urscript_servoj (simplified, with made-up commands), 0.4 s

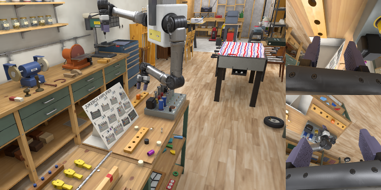R joints 106 45 -87 121 -73 97 -103, 415 -170 627, 0 0 -100, 0 -100 0, 94. L joints -1 7 -72 108 -19 -107 -77, 192 -26 170, 28 20 -94, -58 81 0, 50. Torso joints 659. Base. Camera 735 1448 808, -32 -86 -41, -93 36 -2
right: servoj([1.8465, 0.7884, -1.5123, 2.1130, -1.2711, 1.6854, -1.7937])
right: rq_move(0)
left: servoj([-0.0120, 0.1200, -1.2605, 1.8882, -0.3241, -1.8646, -1.3387])
left: rq_move(120)
set_torso([0.659])
set_base([0.000, 0.000, 0.0000])

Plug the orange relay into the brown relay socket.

left: servoj([-0.1441, -0.0977, -1.0249, 1.7221, -0.3554, -1.8593, -0.9222])
set_base([0.000, 0.000, 0.0001])
